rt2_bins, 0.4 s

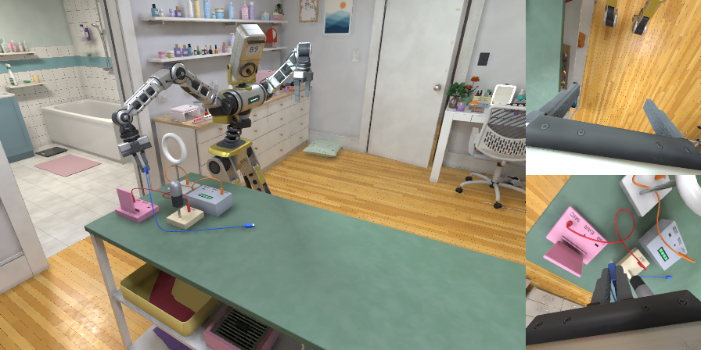R 18 -691 1002, 25 8 -97, 50 84 20, 11. L 403 -33 1198, 0 0 -100, 0 100 0, 110. Base. Camera 987 -1441 1485, -45 79 -42, 87 49 -2

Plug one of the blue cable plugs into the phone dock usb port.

0 126 119 101 99 92 162 255 128 128 128 128 128 128 0 128 128 128
